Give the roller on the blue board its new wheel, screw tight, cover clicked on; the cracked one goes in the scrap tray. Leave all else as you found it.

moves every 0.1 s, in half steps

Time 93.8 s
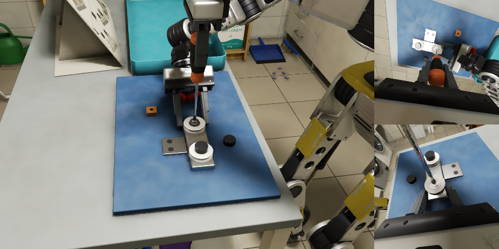C541 R505627397511563423401501486048e543598496 L505584395499600500495500600029e559540347

L500496500500566500500
L500490500500518500500
L500488500500460500500
L500492500500416500500
L500498500500396500500
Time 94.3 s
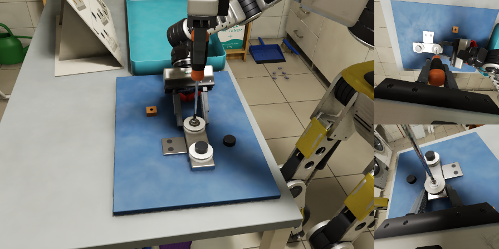C541 R505627397511563423401501486048e543598496 L505583395499600500493500600029e559539347

L500500500502394499500
L501500502503394501500
L499500503501392502500
L498500501500392500500
L500500500500394500500
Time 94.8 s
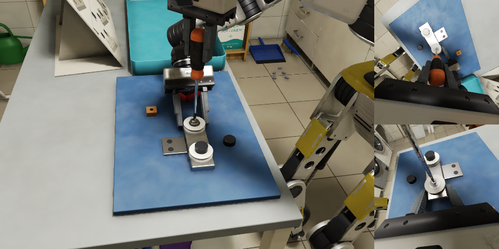C541 R505627397511563423401501486048e543598496 L505583395499600500412499548029e559538347

L500500500500394500500
L500500500500392500500
L500498500500392500500
L499498498500394500500
L499500498501394502500
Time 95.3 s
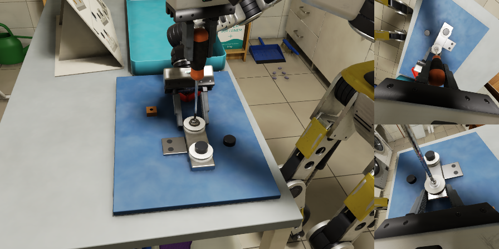C541 R505627397511563423401501486048e543598496 L505583395500600499412499453029e559537348

L500500500501392502500
L500500500500392500500
L500500500500394500500
L500500500500394500500
L499498498500392500500
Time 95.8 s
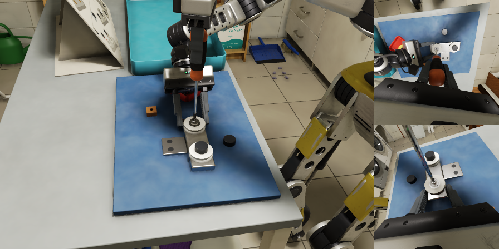C541 R505627397511563423401501486048e543598496 L505583395500600499492499400029e559536348

L500498500500392500500
L500500500500394500500
L500500500500394500500
L500500500500392500500
L502500499501392502500
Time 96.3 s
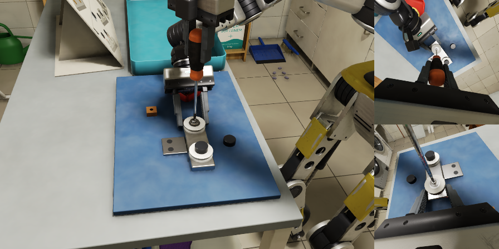C541 R505627397511563423401501486048e543598496 L505583395500600500579499439029e559535348

L502498499501400502500
L500498500500438500500
L500500500500478500500
L500500500500496500500
hold
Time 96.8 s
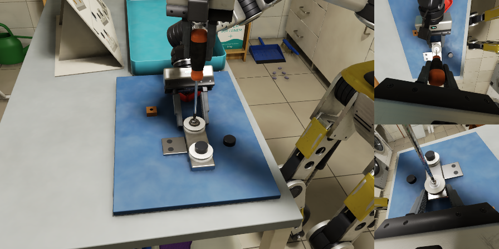C541 R505627397511563423401501486048e543598496 L505583395500600500599500483029e559534347

L500502500
L500508500
L499514498501506497500
L497510499499544498500
L498504501500584500500
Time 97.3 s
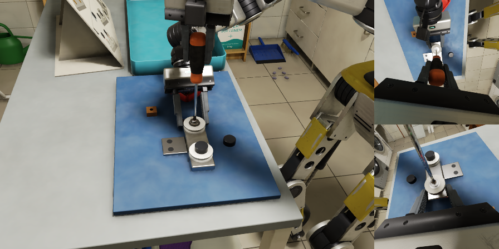C541 R505627397511563423401501486048e543598496 L505584395501600500595499470029e559535348

L501504502500604500500
L500504500500608500500
L501504502500610500500
L501504502500608500500
L501504502500608500500
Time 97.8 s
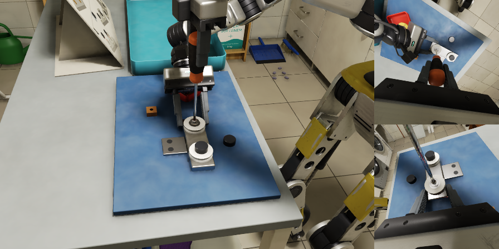C541 R505627397511563423401501486048e543598496 L505584395500600499529499404029e559537348

L501504502500610500500
L501504502500610500500
L500504500500608500500
L500504500500608500500
L500504500500608500500
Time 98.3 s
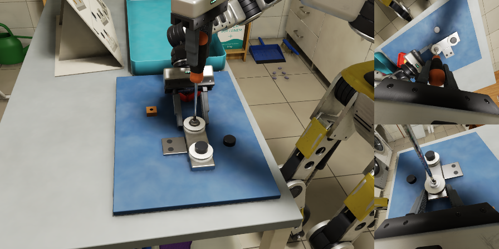C541 R505627397511563423401501486048e543598496 L505584395499600499435499424029e559538348

L500504500500608500500
L500504500500608500500
L500504500500610500500
L500504500500610500500
L502504499500608500500
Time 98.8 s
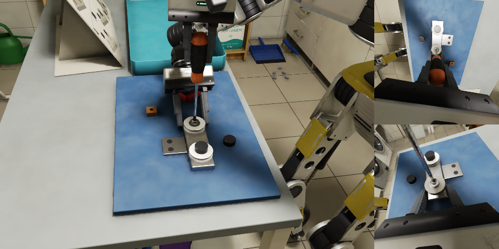C541 R505627397511563423401501486048e543598496 L505584395499600499401499514029e559538347

L502504499500608500500
L500504500500608500500
L500504500500608500500
L500504500500610500500
L499504498500610500500
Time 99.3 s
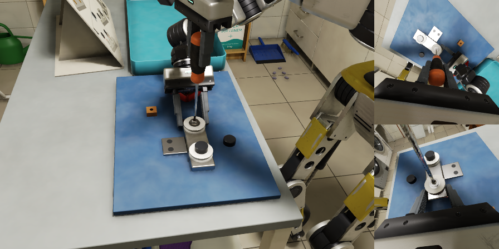C541 R505627397511563423401501486048e543598496 L506584395498600500458499591029e559539346

L499504498499608498500
L499502498499600498500
L500496500500564500500
L500490500500518500500
L500488500500460500500
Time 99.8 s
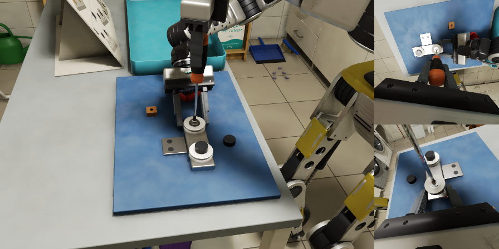C541 R505627397511563423401501486048e543598496 L505584395499600501523499597029e559539346

L501492502500416500500
L501498502500396500500
L501500502500394500500
L500500500501394502500
L500500500501394502500
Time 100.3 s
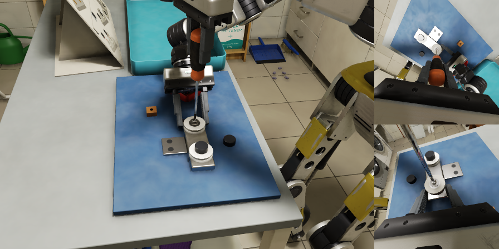C541 R505627397511563423401501486048e543598496 L505583395499600500438499579029e559538347

L500500500502394499500
L501500502502392499500
L500500500500392500500
L498500501500394500500
L498498501500394500500
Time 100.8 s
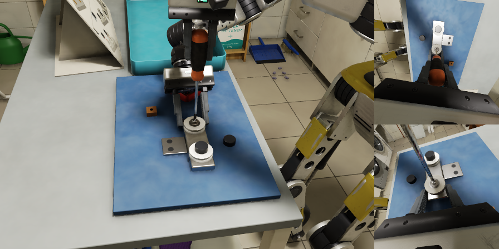C541 R505627397511563423401501486048e543598496 L505583395499600499400499491029e559537347

L500498500500392500500
L500500500500392500500
L498500501500394500500
L498500501498394501500
L499500498498392501500
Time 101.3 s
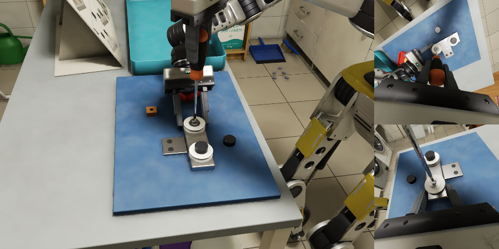C541 R505627397511563423401501486048e543598496 L505583395500600499454499411029e559536348

L499500498501392502500
L499498498501394502500
L500500500500394500500
L500500500500392500500
L500500500500392500500
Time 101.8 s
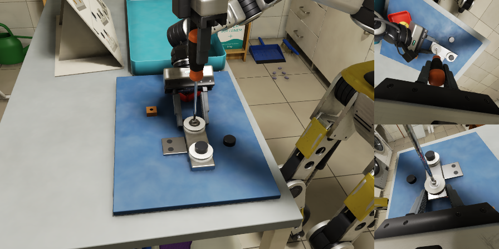C541 R505627397511563423401501486048e543598496 L505583395500600499550499413029e559535348

L499498498500392500500
L501498497500394500500
L502500499500400500500
L500500500500436500500
hold
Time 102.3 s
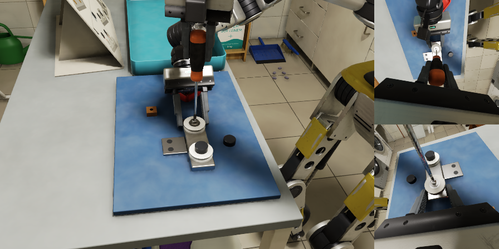C541 R505627397511563423401501486048e543598496 L505583395501600500598499482029e559534348

hold
hold
L502508499501500502500
L502514499501506502500
L502510499501544502500
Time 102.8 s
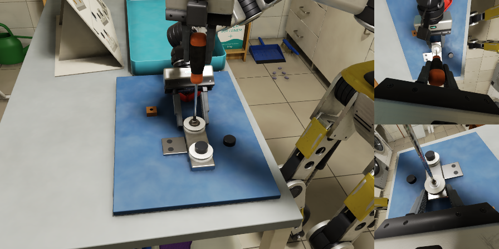C541 R505627397511563423401501486048e543598496 L505584395500600500597500477029e559535347

L500504500500584500500
L498504501500604500500
L498504501500608500500
L498504501500608500500
L498504501500608500500
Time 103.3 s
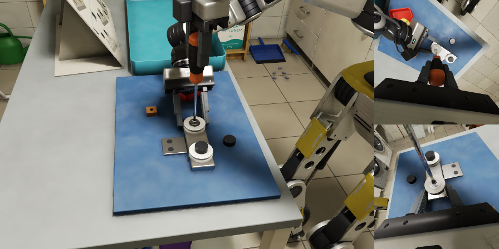C541 R505627397511563423401501486048e543598496 L505584395501600500538500408029e559536347

L498504501500608500500
L499504503500610500500
L501504502500610500500
L501504502500608500500
L500504500500608500500
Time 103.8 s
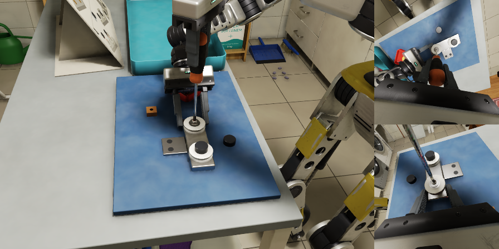C541 R505627397511563423401501486048e543598496 L505585395500600499443499418029e559537348

L500504500500608500500
L500504500500608500500
L500504500500608500500
L501504502500608500500
L501504502500608500500
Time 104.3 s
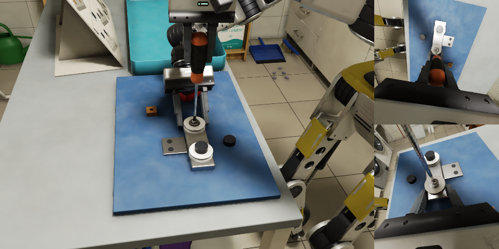C541 R505627397511563423401501486048e543598496 L505585395499600499400499503029e559538347

L500504500500610500500
L500504500502610499500
L500504500500608500500
L501504502500608500500
L500504500499608498500
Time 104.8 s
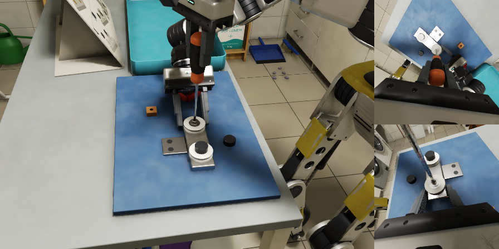C541 R505627397511563423401501486048e543598496 L505585395499600499449500586029e559539347

L500504500499608498500
L500504500500608500500
L502502499500602500500
L500496500500566500500
L500490500500518500500
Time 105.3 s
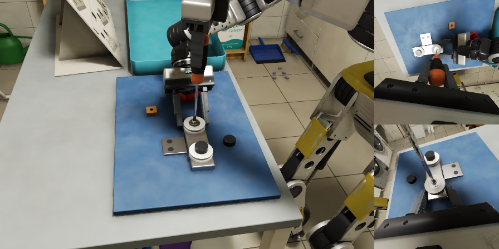C541 R505627397511563423401501486048e543598496 L505584395499600500524500597029e559540346

L500488500502458499500
L500494500502414499500
L498498501500398500500
L499500503500394500500
L501500502500394500500
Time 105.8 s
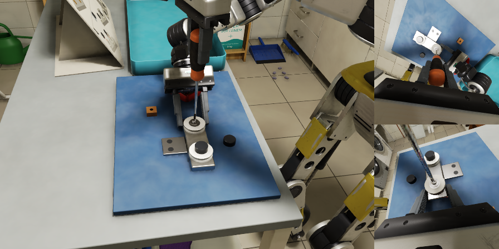C541 R505627397511563423401501486048e543598496 L505583395499600500446500584029e559538347

L500500500500394500500
L500498500500394500500
L498500501501392502500
L498500501501392502500
L500500500500394500500
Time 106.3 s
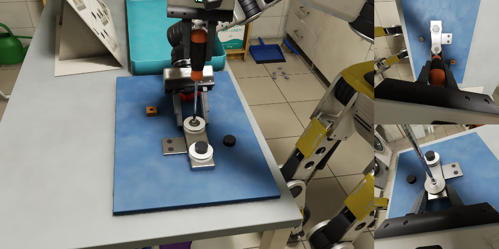C541 R505627397511563423401501486048e543598496 L505583395499600499400499501029e559538347

L499498498500394500500
L499498498500392500500
L499500498500392500500
L500500500500394500500
L500500500501394502500
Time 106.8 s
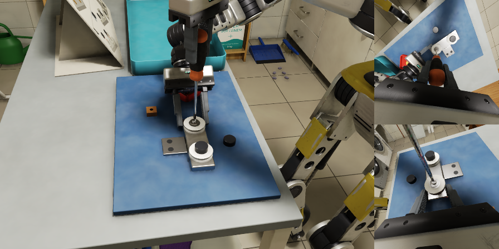C541 R505627397511563423401501486048e543598496 L505583395500600499437499422029e559537348

L500500500501392502500
L499500498500392500500
L499500498500392500500
L502500499500394500500
L502498499500394500500
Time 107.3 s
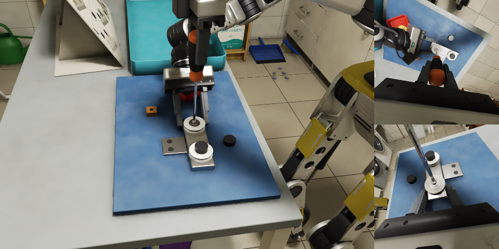C541 R505627397511563423401501486048e543598496 L505583395500600500540500409029e559536348

L500498500500392500500
L500500500500392500500
L502500499500394500500
L502500499501400502500
L500500500501436502500
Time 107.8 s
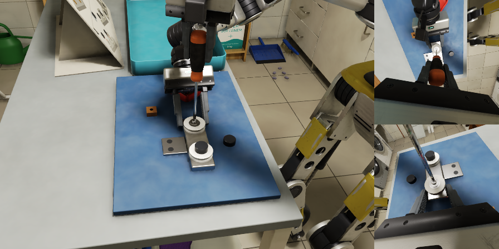C541 R505627397511563423401501486048e543598496 L505583395499600500598501479029e559534347

hold
L500498500
hold
hold
L500500500499500498500
hold
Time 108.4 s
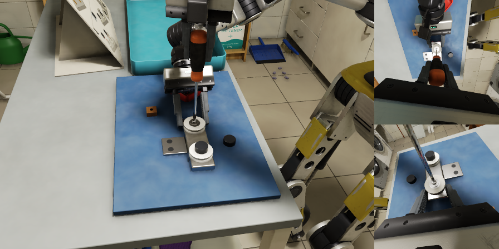C541 R505627397511563423401501486048e543598496 L505583395500600500599500483029e559534347

L501508502
L501514502500506500500
L500512500499544498500
L500504500499584498500
L500504500499604498500
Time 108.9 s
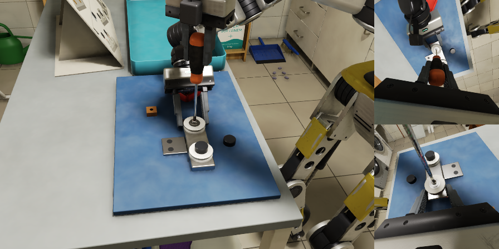C541 R505627397511563423401501486048e543598496 L505585395500600499584499445029e559535348

L498504501499608498500
L498504501500608500500
L500504500500608500500
L500504500500608500500
L500504500500608500500
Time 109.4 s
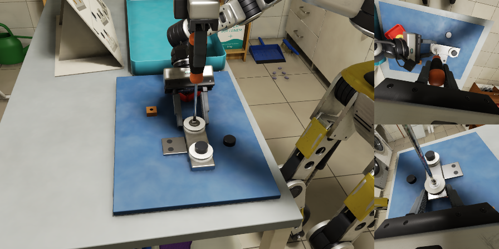C541 R505627397511563423401501486048e543598496 L505585395500600499509499400029e559536348

L500504500500608500500
L500504500500608500500
L500504500500610500500
L500504500500610500500
L500504500502608499500
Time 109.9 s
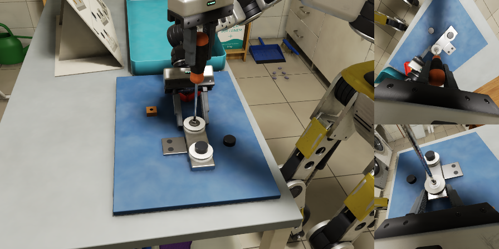C541 R505627397511563423401501486048e543598496 L505585395499600498415498447029e559537347

L500504500502608499500
L500504500502608499500
L501504502500608500500
L501504502500608500500
L500504500502610499500
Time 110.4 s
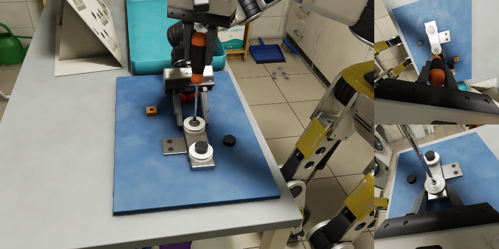C541 R505627397511563423401501486048e543598496 L506585395498600499409499542029e559538347

L499504498502610499500
L500504500502608499500
L500504500502608499500
L500504500502608499500
L500504500502608499500
